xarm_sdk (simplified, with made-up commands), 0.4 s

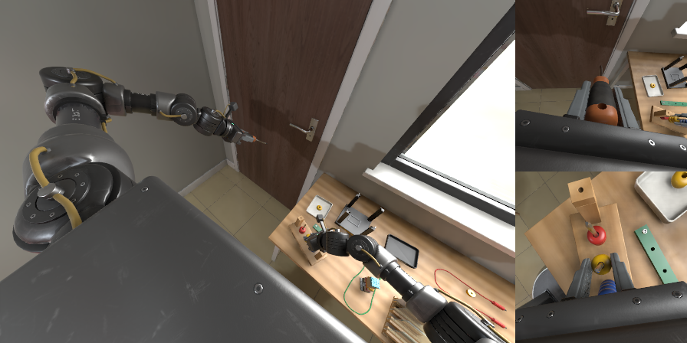R 453 0 68, 21 37 -91, 87 -49 0, 29. L 553 415 382, 70 -25 -67, -34 -94 0, 32. Base. Camera 111 45 869, 50 36 -79, 59 -81 0
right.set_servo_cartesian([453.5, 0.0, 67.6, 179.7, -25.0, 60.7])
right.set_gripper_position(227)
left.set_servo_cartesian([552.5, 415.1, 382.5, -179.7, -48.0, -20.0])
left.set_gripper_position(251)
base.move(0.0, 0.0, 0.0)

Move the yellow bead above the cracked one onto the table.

right.set_servo_cartesian([453.1, -0.2, 77.9, 179.7, -25.0, 60.7])
right.set_gripper_position(188)
left.set_servo_cartesian([552.4, 415.0, 382.8, -179.7, -48.1, -20.0])
left.set_gripper_position(0)
